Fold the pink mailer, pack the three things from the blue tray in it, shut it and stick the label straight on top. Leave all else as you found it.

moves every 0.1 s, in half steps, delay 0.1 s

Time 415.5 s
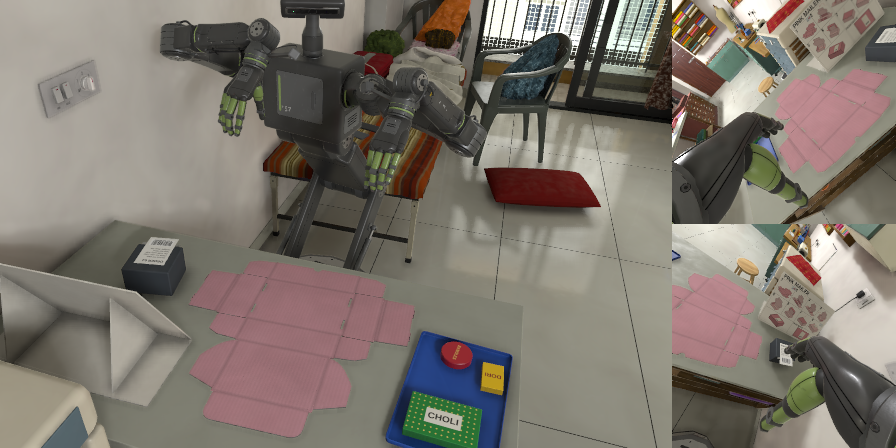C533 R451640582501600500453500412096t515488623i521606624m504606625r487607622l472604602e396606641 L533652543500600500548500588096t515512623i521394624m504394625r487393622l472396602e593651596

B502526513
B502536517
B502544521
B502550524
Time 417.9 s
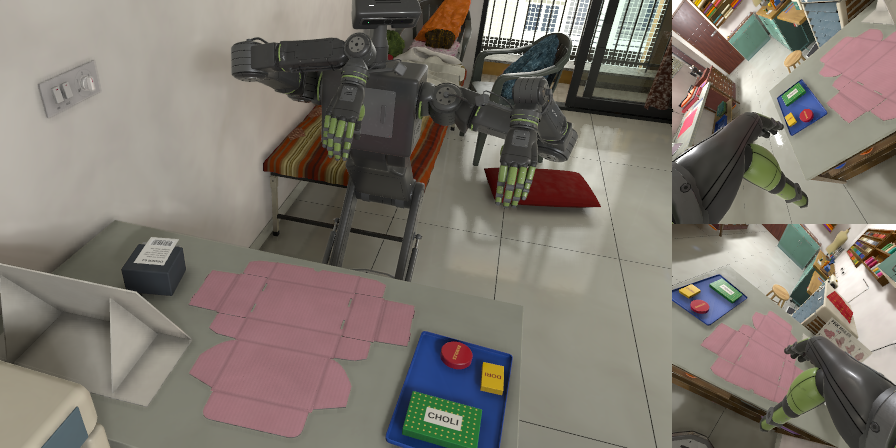C533 R515640553501600500468500405096t515488623i521606624m504606625r487607622l472604602e451606602 L602652528500600500532500595096t515512623i521394624m504394625r487393622l472396602e653651592

E423526
E404533
E404533
E426525
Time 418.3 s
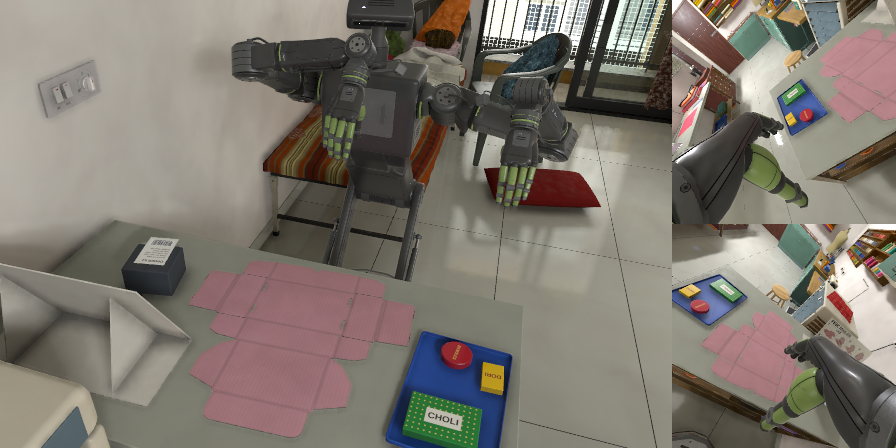C533 R515640553501600500468500405096t515488623i521606624m504606625r487607622l472604602e451606602 L602652528500600500532500595096t515512623i521394624m504394625r487393622l472396602e653651592

hold
hold
hold
hold
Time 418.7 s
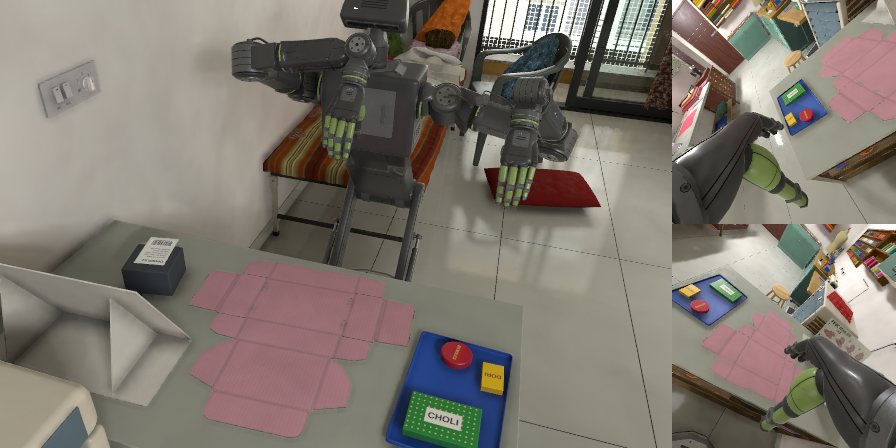C533 R515640553501600500468500405096t515488623i521606624m504606625r487607622l472604602e451606602 L602652528500600500532500595096t515512623i521394624m504394625r487393622l472396602e653651592

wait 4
R498500501501502497500
R497504499501506491500
R498506494503508484500e492506501
R498510492506512479500e489504504
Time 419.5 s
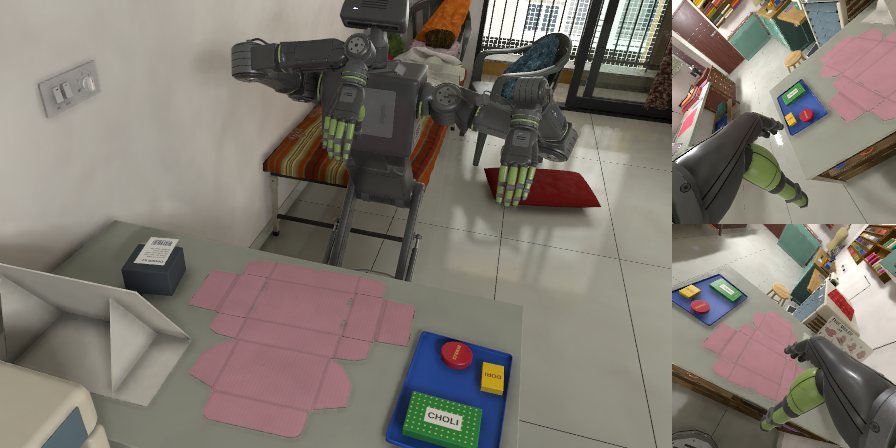C533 R515641553504600501466502406096t515488623i521606624m504606625r487607622l472604602e450607602 L602652528500600500532500595096t515512623i521394624m504394625r487393622l472396602e653651592

R496514489510518473500e486508502
R497516484512522467500e484514501
R496516480512528458500e477514506
R494516477514534453500e473518507
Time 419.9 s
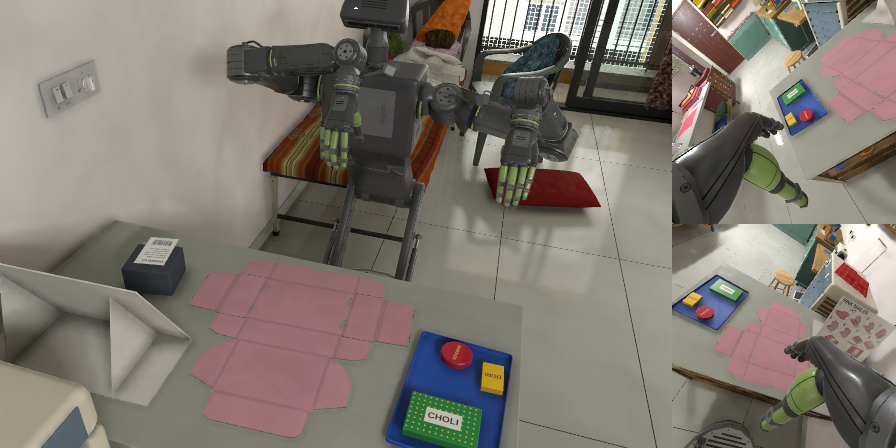C533 R516644550524597506457516411096t515488623i521606624m504606625r487607622l472604602e447609603 L602652528500600500532500595096t515512623i521394624m504394625r487393622l472396602e653651592

R491516471519540448500e471520507
R491514467521546441500e467526509
R490510463524552433500e465530509
R489506459530556429500e467534509
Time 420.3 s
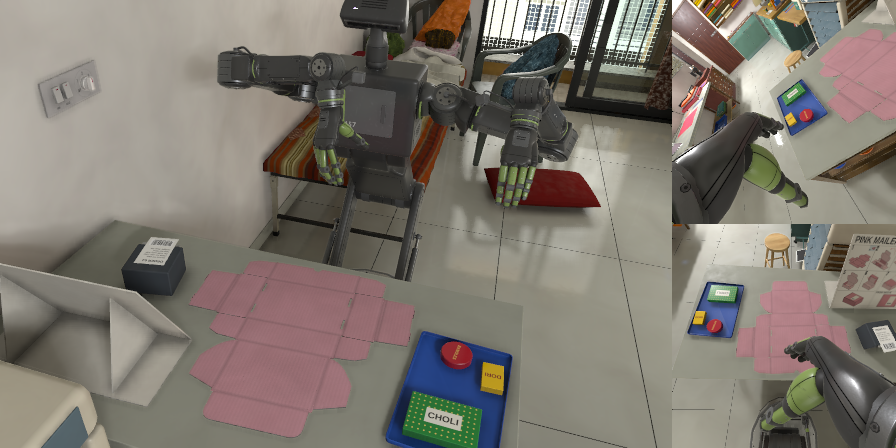C533 R516647543562579505445547431096t515488623i521606624m504606625r487607622l472604602e440613605 L602652528500600500532500595096t515512623i521394624m504394625r487393622l472396602e653651592

R490502455536560423500e469538508
R494498456540560417500e472544505
R502492461545556418500e476548504
R515486470549548419500e488546495
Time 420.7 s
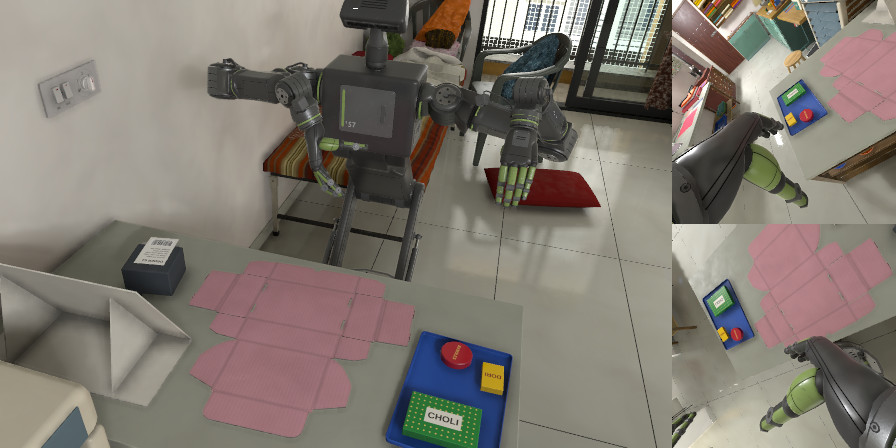C533 R515647531595526480470593478096t515488623i521606624m504606625r487607622l472604602e432624606 L602652528500600500532500595096t515512623i521394624m504394625r487393622l472396602e653651592

R530480477551536418500e494552494
R547474491555526417500e505558484
R559464502557514418500e511562484
R567452512557504418500e522566478
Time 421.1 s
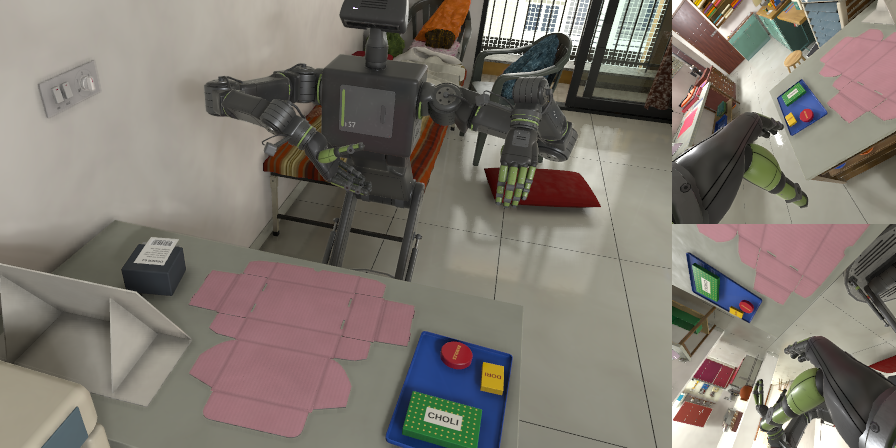C533 R522641525590485458523596515096t515488623i521606624m504606625r487607622l472604602e431633605 L602652528500600500532500595096t515512623i521394624m504394625r487393622l472396602e653651592

R569442519557498418500e529572478
R564434523559492418500e535570478
R549426520560490419500e540574481
R528424510562490421500e541572484
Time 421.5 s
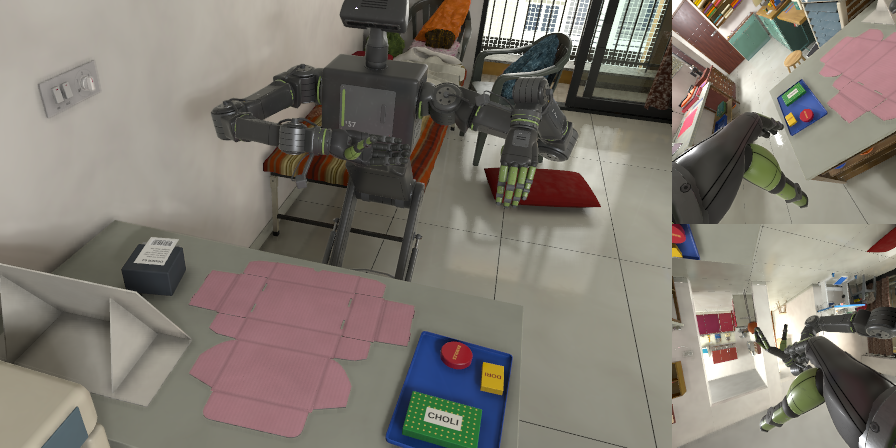C533 R536629527570457443571549550096t515488623i521606624m504606625r487607622l472604602e437647600 L602652528500600500532500595096t515512623i521394624m504394625r487393622l472396602e653651592

R507430496563492423500e541566489
R489442480567496428500e540562493
R477460468570500437500e537556496
R471480461572500445500e532548500
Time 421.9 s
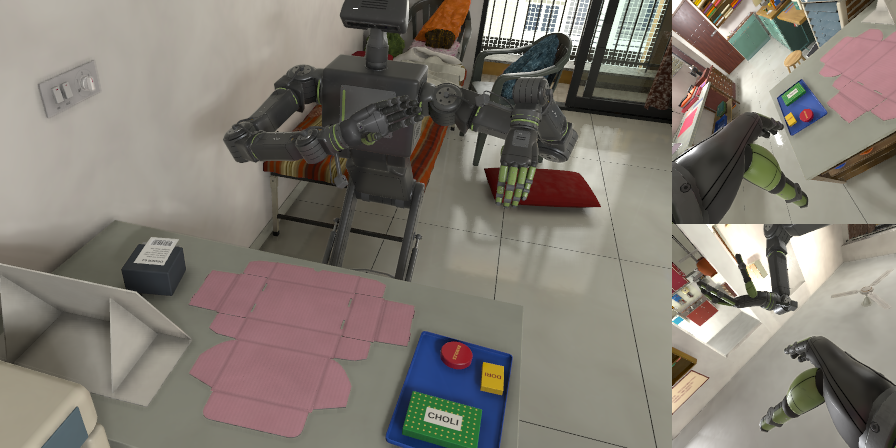C533 R538615524546457422577475559096t515488623i521606624m504606625r487607622l472604602e445661598 L602652528500600500532500595096t515512623i521394624m504394625r487393622l472396602e653651592

R470504459574500457500e526540502
R474524464574500469500
R476540472573498480500e514526504
R475552481568498488500e510524505
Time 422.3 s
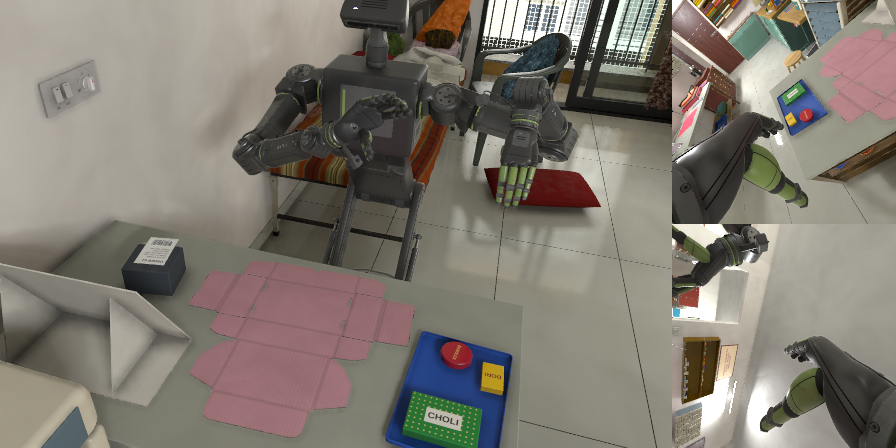C533 R530619513536500407558422522096t515488623i521606624m504606625r487607622l472604602e450671599 L602652528500600500532500595096t515512623i521394624m504394625r487393622l472396602e653651592

R470566487564498496500e504520507
R455572485559502502500e501518508
R441578486558506504500e497516509
R425586482558514504500e495518512
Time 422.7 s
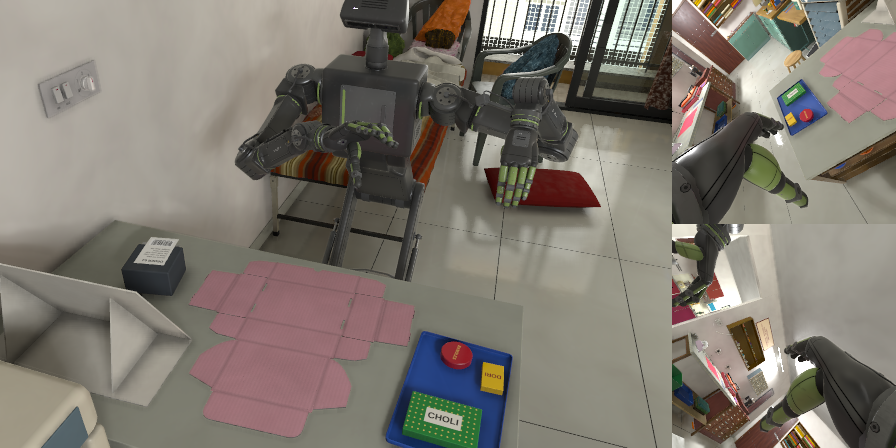C533 R524633510537538415556418487096t515488623i521606624m504606625r487607622l472604602e450675600 L602652528500600500532500595096t515512623i521394624m504394625r487393622l472396602e653651592

R408590482556522505500e492516513
R392594485554528505500e490516514
R378596487554534503500e488516514
R372594495553538502500e488514514
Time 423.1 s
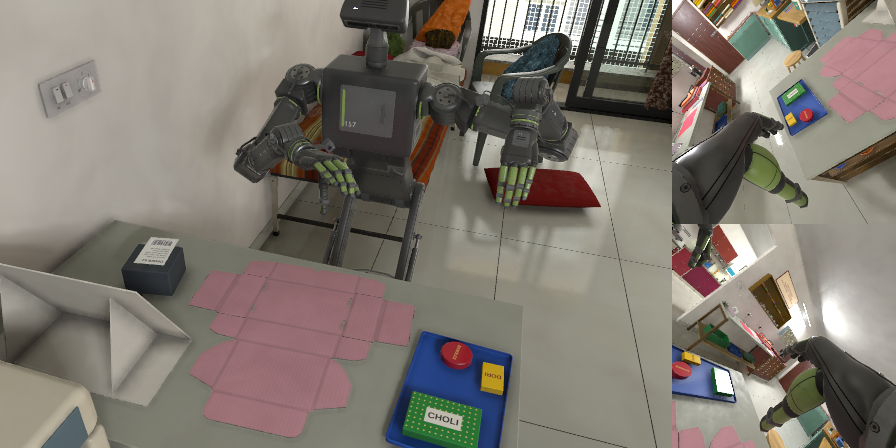C533 R504655507524572435552434446096t515488623i521606624m504606625r487607622l472604602e448679604 L602652528500600500532500595096t515512623i521394624m504394625r487393622l472396602e653651592

R369592505551540502500e488512514
R370588515547542502500e489512516
R378582525544544500500e489512516
R385576533542544501500e488510514
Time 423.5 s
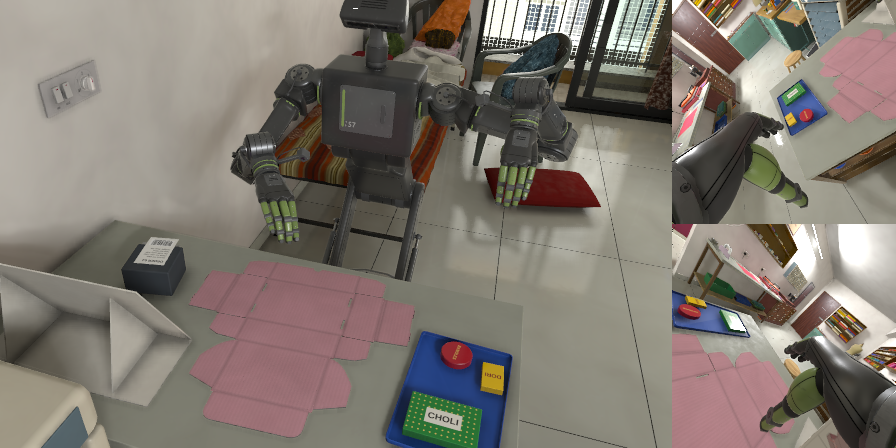C533 R475677508508592463531462413096t515488623i521606624m504606625r487607622l472604602e445682607 L602652528500600500532500595096t515512623i521394624m504394625r487393622l472396602e653651592

R397566538538540500500e489508512
R410556540534536500500e493508511
R421548541529534499500e492506509
R433540539525530500500e492504509
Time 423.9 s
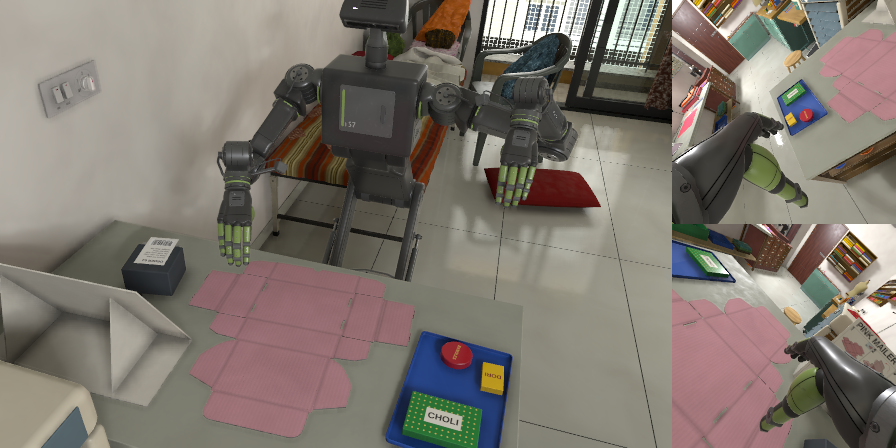C533 R450694519501600493498493400096t515488623i521606624m504606625r487607622l472604602e442685611 L602652528500600500532500595096t515512623i521394624m504394625r487393622l472396602e653651592

R447530536521526499500e496502506
R459524530516520499500e497502503
R470518524513514500500e497502503
R480510517508510499500
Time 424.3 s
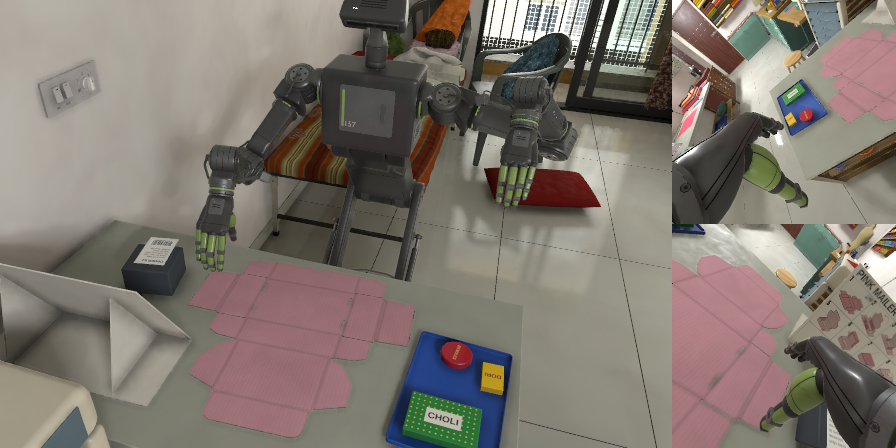C533 R440700526502600506481506402096t515488623i521606624m504606625r487607622l472604602e442686613 L602652528500600500532500595096t515512623i521394624m504394625r487393622l472396602e653651592

R490502509504506501500
R495500504
hold
hold
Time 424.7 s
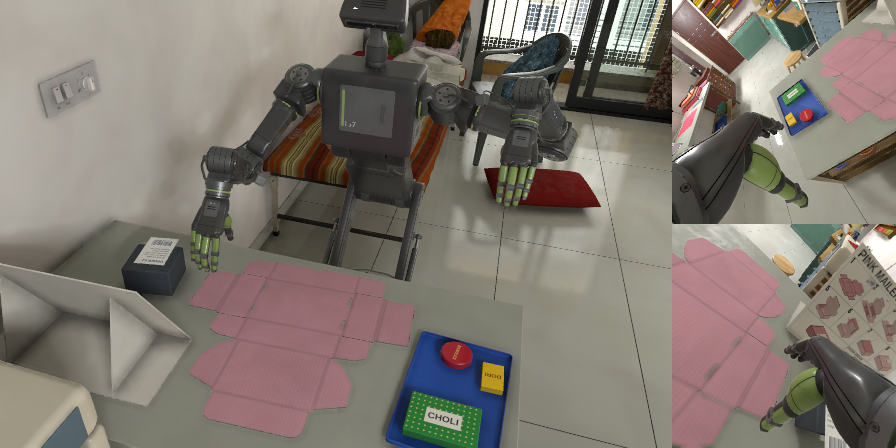C533 R437702528502599510476511404096t515488623i521606624m504606625r487607622l472604602e441686613 L602652528500600500532500595096t515512623i521394624m504394625r487393622l472396602e653651592

hold
hold
hold
R499496504
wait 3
R497504490 L463530483502498499500
